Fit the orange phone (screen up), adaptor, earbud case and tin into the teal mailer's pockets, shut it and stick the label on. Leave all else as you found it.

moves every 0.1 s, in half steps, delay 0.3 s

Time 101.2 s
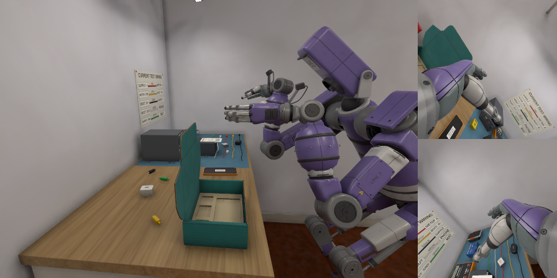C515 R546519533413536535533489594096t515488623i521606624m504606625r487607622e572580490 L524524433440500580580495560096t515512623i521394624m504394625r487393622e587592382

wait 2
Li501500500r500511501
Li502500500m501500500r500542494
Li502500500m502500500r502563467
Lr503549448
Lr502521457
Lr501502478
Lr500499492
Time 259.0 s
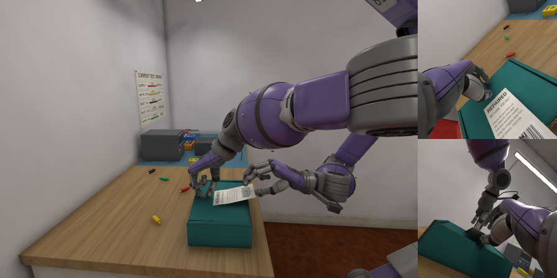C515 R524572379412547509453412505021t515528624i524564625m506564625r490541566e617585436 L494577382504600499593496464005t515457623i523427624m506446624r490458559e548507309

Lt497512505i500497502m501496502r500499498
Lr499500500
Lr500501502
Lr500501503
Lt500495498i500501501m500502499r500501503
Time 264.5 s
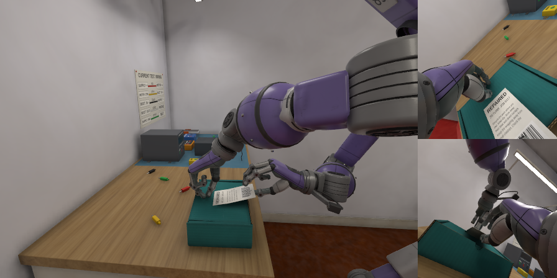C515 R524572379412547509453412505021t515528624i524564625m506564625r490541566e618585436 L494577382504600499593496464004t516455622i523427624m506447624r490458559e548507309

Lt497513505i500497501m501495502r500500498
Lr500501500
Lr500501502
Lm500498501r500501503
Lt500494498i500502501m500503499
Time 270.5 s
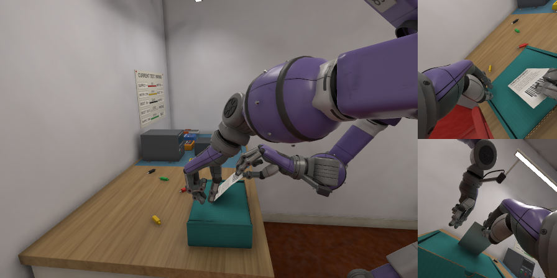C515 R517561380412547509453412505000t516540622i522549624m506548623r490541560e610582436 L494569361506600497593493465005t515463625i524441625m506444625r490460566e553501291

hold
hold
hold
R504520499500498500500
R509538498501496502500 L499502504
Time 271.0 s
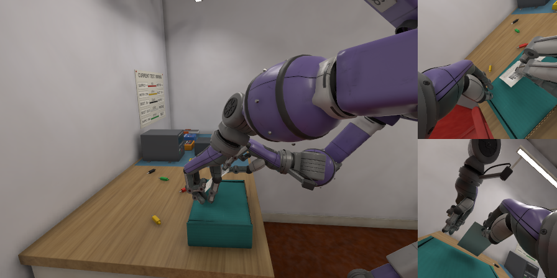C515 R508558381412547509453412505000t516540622i523549624m506548623r490542556e604580435 L494569361506600497593493465004t515463625i524444625m506444625r490460566e553500292

R517542499 L501504532
R521536498500500500500e521510506 L505506562
R521536498 L508512575500498500500
R519534499 L508518569
R517536499 L505526555e492514550
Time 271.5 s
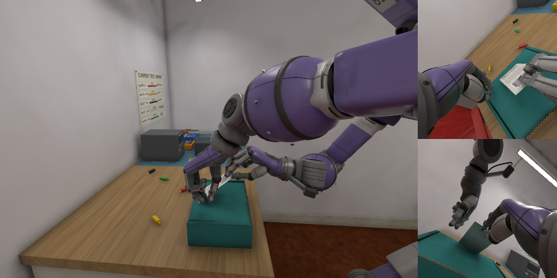C515 R510564380412546507454411503000t516540622i523549624m506548623r490542556e608581436 L494569364507600497593493465004t515462624i524444625m506444625r490460566e552500294

R515532498e510504501 L504532537e494512536
R509520498t504533481i495479488r500501500e510502501 L503532520
Rt503526488i496484491m499488492 L502528509
R498500499t501509497i499494498m500496498r499500500 L499522502
R498496499t500499500i500501500m500501500r500499500 L500520500
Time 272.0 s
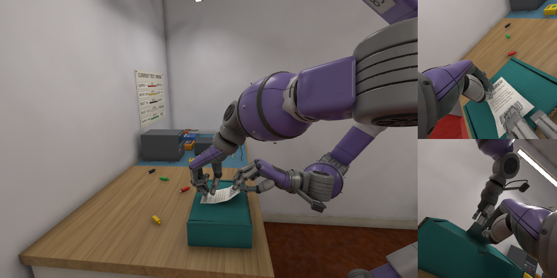C515 R515573380412547507453412504000t516540622i523549624m506548623r490542556e613584437 L496575380507600497594493466004t515462624i524444625m506444625r490460566e549504308

R496496501i500502500 L502524499
R496496501t500499500i500502500m500502500 L503528497m500497501
R496496501t500498500i500502500m500502500 Li501496502
R496496501t500494500i500507500m500508500r500500502 Lt501500500i501495502m500496502
R500498500t499489501i501512500m500512501r500499505 Li501494502m500496502
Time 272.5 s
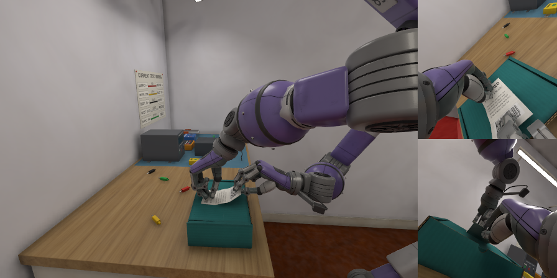C515 R516573380412547507453412504000t516538622i523550625m506550623r490542556e614584436 L495577381505600498594494466000t515462625i523447624m506447624r490460566e548506309

R506500500t499488502i501511501r500499505
R508502500t499490502m500506502r500499506 Li501493503m501495502
R511500499r500499505 Li502492503
R513500499r500499504 Li502491503m501494503
R515500498t498500500m500501500 Li502490503
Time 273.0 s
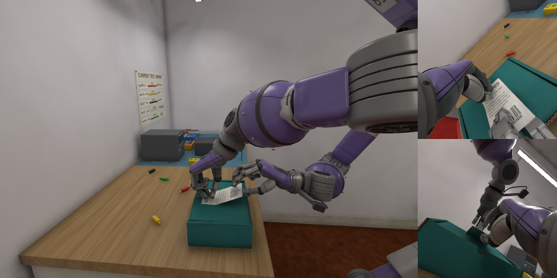C515 R516572380412547507453412504020t516527624i523562625m506561624r490541560e614584436 L495577382505600499594495466001t514463624i523447624m506446624r490460566e548506309

R524500496t497501500r500500501 Li502489503
R533498495t497502500 Li503488504
R535498495t498502499 Li503487504m500493504
R535498495t499502499e519502507 Lt500496499
R524500496t500502499e510500507 Li503485504m501492504
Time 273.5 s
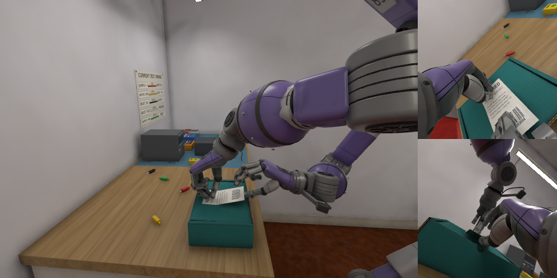C515 R519572380412546508454411504027t515522625i524564625m506564625r490540565e616584437 L496577382506600499594494465002t515464625i523448624m506446624r490460566e548506309

Rt500502499 Lt500496499i503485504
Li503484504
Rt501502500 Lm501491504
Rt501503500 Lt499499500i503483504
Li503482504m501490504
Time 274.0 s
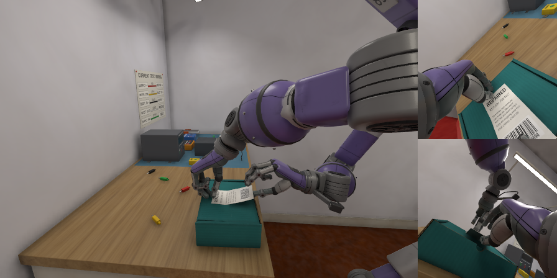C515 R525572379412546507454411504024t514525625i524564625m506564625r490540566e619585438 L496577382506600498594494465000t516462624i523448624m506446625r490460566e548506309

R494502500 Lt499500500i503482504
R492504500 Li503481504
Lt499501500m501490504
Li503481504
Lt499502500
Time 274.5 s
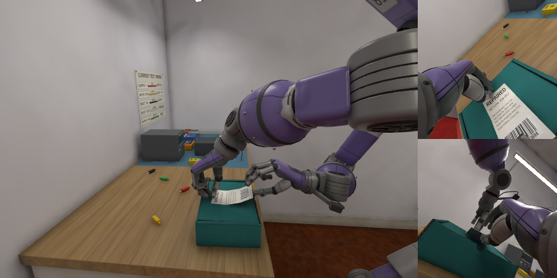C515 R525572379412547507454412504020t515529624i524564625m506564625r490540566e619585438 L496577382505600498594494465000t515461624i523447624m506445625r490460566e548506309

Li504480504
L499522483m501490505
L501508452t500501500i504480505
R491492502 L502492421t501500500
R476468504e494500500 L503480403497498495500m500496502e518476422
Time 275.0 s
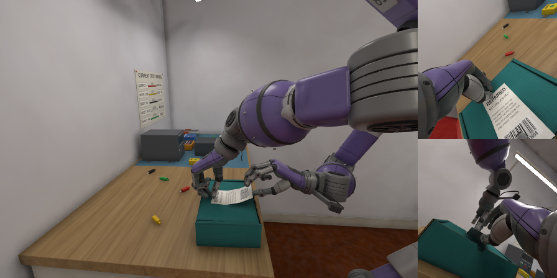C515 R525572379412547507454412504020t515529624i524564625m506564625r490540566e619585438 L496577382505600498594495465002t514462624i523446624m506444624r490460566e548506309

R463444506e461488497 L506466406i500498500m499500500e524470422
R456428510e442478500 L507458417i497514497m499507497e527474429
R454428510e442476498 L507470438499500498500i497517496m500508496
R456432508e448478493 L504484466
R467450505e460482495 L501496490i499505499m500503499
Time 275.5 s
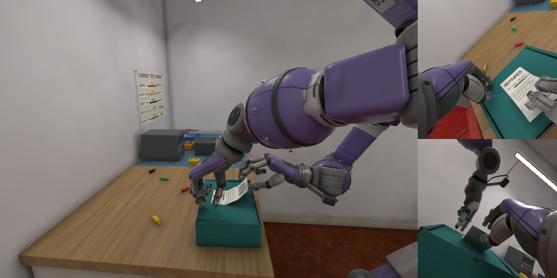C515 R520566380412547507453412504020t515529624i524564625m506564625r490540566e615584437 L497572363507600498594493466017t515463624i527426629m507435629r490460566e552501292

R484474504
hold
Li500501500
hold
hold
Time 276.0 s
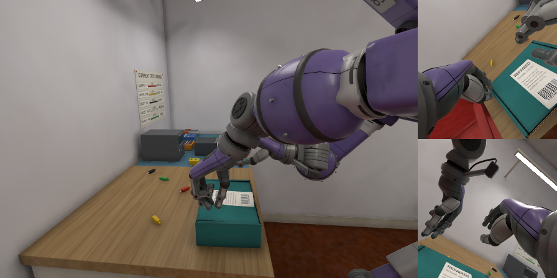C515 R511551382412547508453412504020t515529624i524564625m506564625r490540566e603579436 L498568355508600497594492466004t515463624i524443626m507444626r490460566e555499285

hold
R504500501
hold
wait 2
R505522497
R510544494500502500500 L500500506
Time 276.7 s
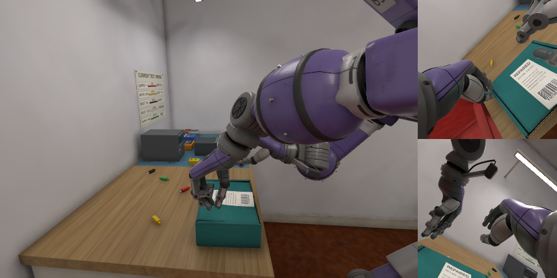C515 R511551382412547507453412504020t515529624i524564625m506564625r490540566e604579437 L498568355508600497594492466004t515462624i524444626m506444626r490460566e555499285

R512552493 L504502530
R514550494e523512498 L506504558
R520544495e524510503 L508506575499500502500
R524540496e526510503 L508508581
R523536498e527508501 L508512573501502502500
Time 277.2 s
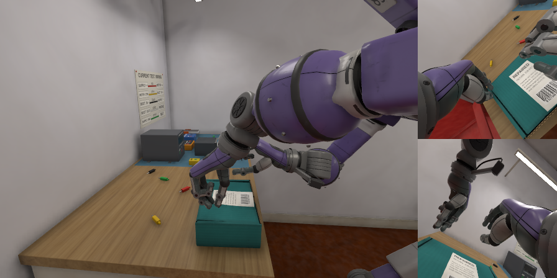C515 R513558381412547508453412504020t515529624i524564625m506564625r490540566e608582436 L498568358508600497594492466004t515462624i524444626m506444626r490460566e554499287

R521536500e524508503 L508520560
R518538497e522506502 L505528547
R515534498e519506499 L503532532
R509520498e511502499 L501530517
L500526506
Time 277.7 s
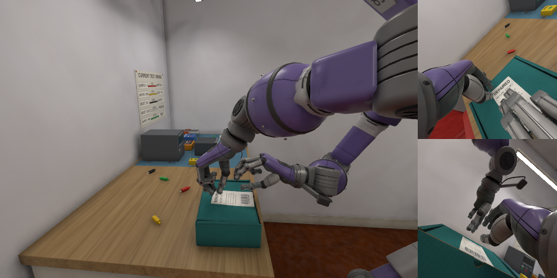C515 R519569380412547508453412504020t515529624i524564625m506564625r490540566e615584437 L500571377507600497593493465004t515462624i524444626m506444626r490460566e550501303

R498498499 L500520500
R498496501 L501520498
R496496501 L502524499i500498500
R496496501 L503528497i500496501
R496496501 Lm500497501
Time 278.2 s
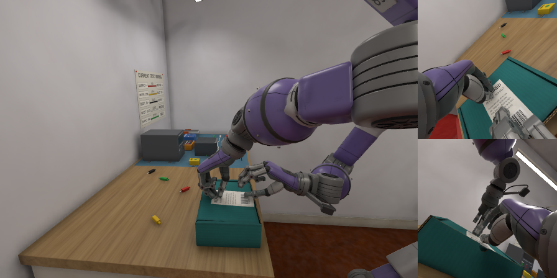C515 R521573380412547508454412504020t515529624i524564625m506564625r490540566e617585437 L500577381506600498594494465002t515462624i524446625m506445625r490460566e549504307

R496496501 Li501494502m500496502
R500498500 Lm500496502
R506500500 Li502493502m500495502
R509502498 Lt500500501i502493503
R509502498 Li502492503m501494503
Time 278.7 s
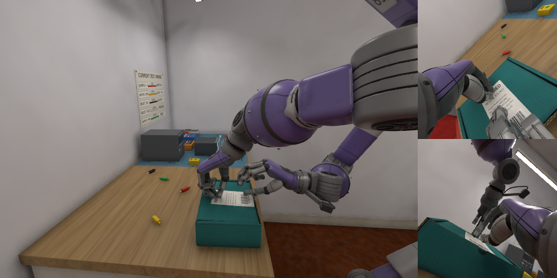C515 R520572380412547508454412504020t515529624i524564625m506564625r490540566e616584437 L500578382505600499594495465000t515462624i523447624m506446624r490460566e549505307

R509500498
R510502501 Li502491503
R517502499
R523502498 Lt499502500i502490503m501494503
R526502497 Li503490504
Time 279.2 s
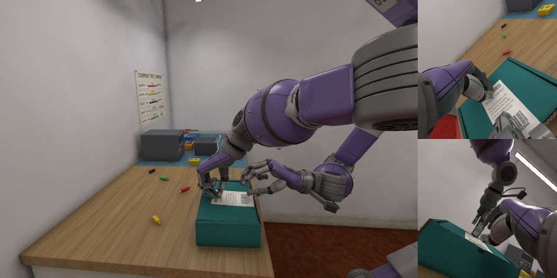C515 R523572379412547508454412504020t515529624i524564625m506564625r490540566e618585437 L500577382505600499594495465000t515461625i523447624m506445624r490460566e549505307

R523502498e512502503 L503528497i503489504
R515502498e505500504 Lm500494504
Li503487504
Lt500499500m500494504
Li503486503m500493503
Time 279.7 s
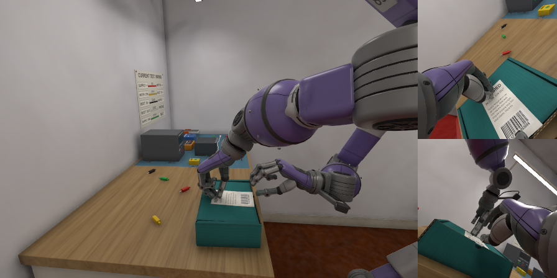C515 R529572379412547508453412504020t515529624i524564625m506564625r490540566e622586438 L500577382505600499594495465002t515463625i523447625m507445625r490460566e549505307

Li503485503
Li504484503
R496502501
R494502500 Li504483504m501493504
hold
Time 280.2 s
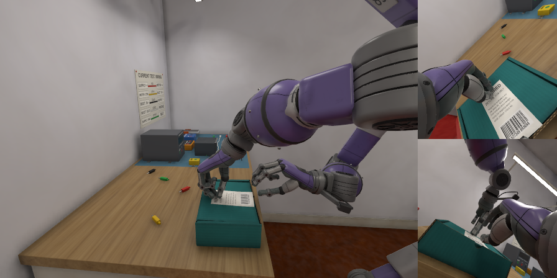C515 R530572379412547508454412504020t515529624i524564625m506564625r490540566e622586438 L500577382505600498594495465002t515462625i523447625m506444625r490460566e549505307

Li504483504
Li504482504
hold
R509498511 L503518497i504481504
R532492528 L505496497
R548488549 L519488499i504483503
R552484567e547472569 L545488502i502492501e505478491
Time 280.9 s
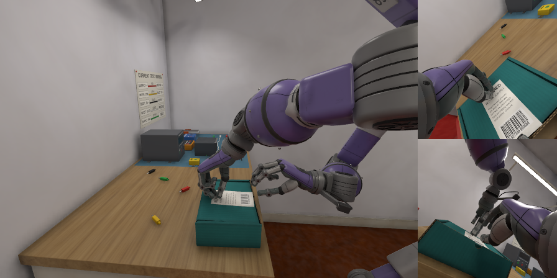C515 R530572379412547508454412504020t515529624i524564625m506564625r490540566e622586438 L500577382505600498594495465003t515462625i523446625m506444625r490460566e549505307

R543480583500502500500e542456585 L570492503i498509499m500503499e505476489
R524478592 L578498503i497515497m499506497e505480491
R510480590 L576504505i497513497
R506484581 L574506504
R507490556500500500500 L557512504i499502500
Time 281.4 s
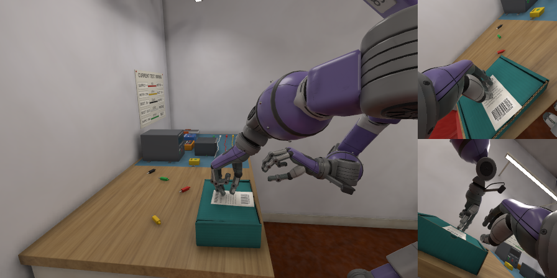C515 R541568395412547508453412505020t515529624i524564625m506564625r490540566e632580453 L511575382506600498594493465011t515462625i526434628m507440628r490460566e549501305

R504494524 L530520502i500501500
L511522499
L502514499
R500502500 L487510501
L463508504e498502514
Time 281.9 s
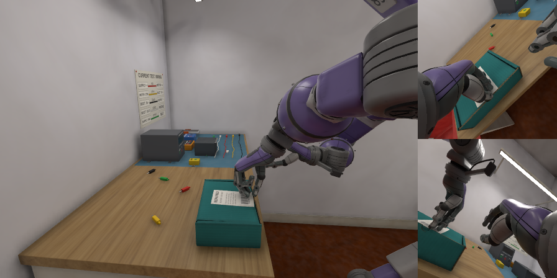C515 R543564410412547508453412505020t515529624i524564625m506564625r490540566e639567468 L525578383506600498594494465003t515462625i524444625m506444626r490460566e550500304

L441506508
L429506509
L431506508t500496498i500497501m501498500
L433504508t500495498
L439504495i501496501m501498501
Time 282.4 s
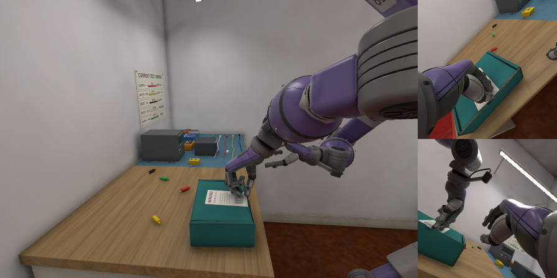C515 R543564410412547508453412505020t515529624i524564625m506564625r490540566e639567468 L517578384507600498593493465005t515466625i523446625m506445625r490460566e549501306

L451504474t500494499m500499501e500502492
L478504460t500498500i501496502
L510504459t500501501i501496502
L538508467i500497501
L555510476m500501500
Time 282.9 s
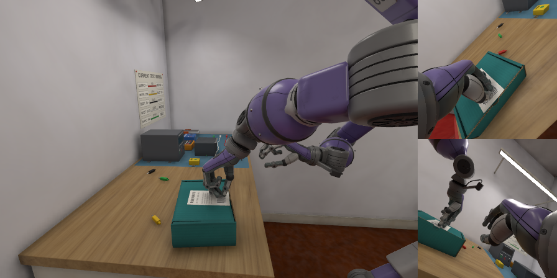C515 R542564410412547508453412505020t515529624i524564625m506564625r490540566e639566468 L504578384507600498593493465001t515461624i524446625m507444625r490460566e549504309

L563510485i500501500
Re500502500 L568510488e505492483
L563506491i500503499e505486491
L553502490i499503499e504488493
L540488491i499503499e505488489
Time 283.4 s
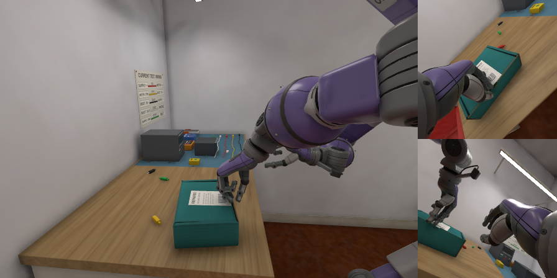C515 R542565410412547508453412505020t515529624i524564625m506564625r490540566e639566468 L515578377505600498594494465005t515462625i524441627m507444626r490460566e550502299

L521470493i499503499
L512456480t500505500i499498499m499496499
L513450456t500511500i500490500m500490500
L520450431t500513500i500487500m500487500
L524448415e545468413
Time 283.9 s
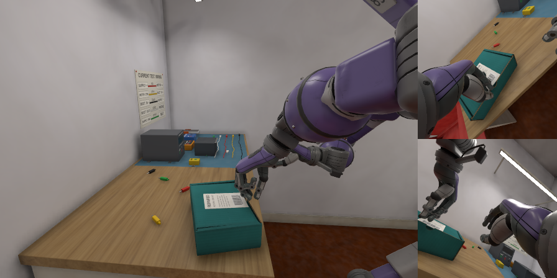C515 R542564410412547508453412505020t515529624i524564625m506564625r490540566e639567468 L525573374506600498593494465003t515462625i524444625m507444626r490460566e552498296

L525450412
L525454420m500499500
L517466440
L508484471
L502498494
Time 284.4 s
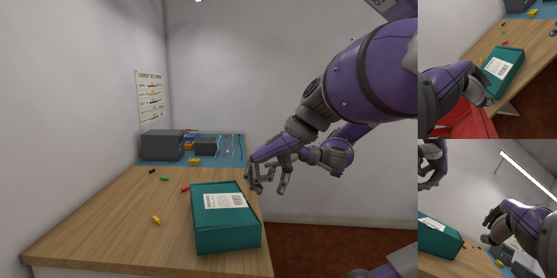C515 R542564410412547508453412505020t515529624i524564625m506564625r490540566e639567468 L531560355506600498594494465030t515476625i523431625m506430625r490460566e562491277

hold
hold
hold
hold
R502500501
hold
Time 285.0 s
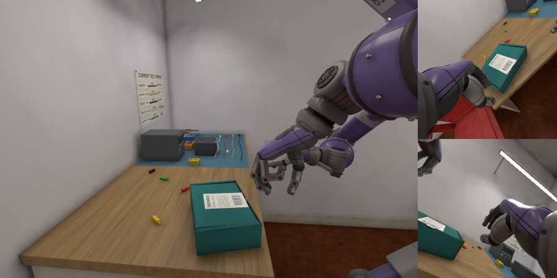C515 R542565410412547508453412505020t515529624i524564625m506564625r490540566e639567468 L532557349507600498593493465031t515476625i523431625m506430625r490460566e567490269

hold
hold
hold
hold
hold
hold
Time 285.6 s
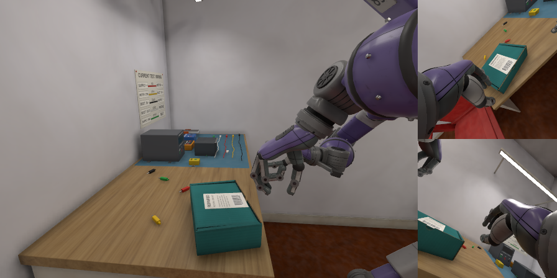C515 R543565410412547508453412505020t515529624i524564625m506564625r490540566e639567468 L532557349506600497593493465031t515476625i523431625m506430625r490460566e567490269

hold
hold
hold
hold
hold
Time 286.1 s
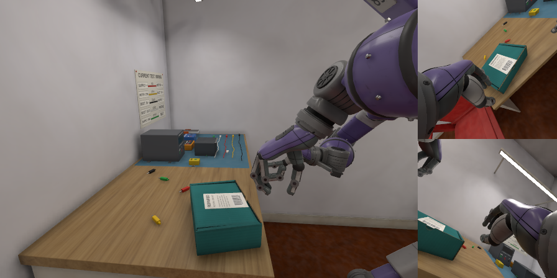C515 R543565410412547508453412505020t515529624i524564625m506564625r490540566e639567468 L532557349507600497593493465031t515476625i523431625m506430625r490460566e567490269

done
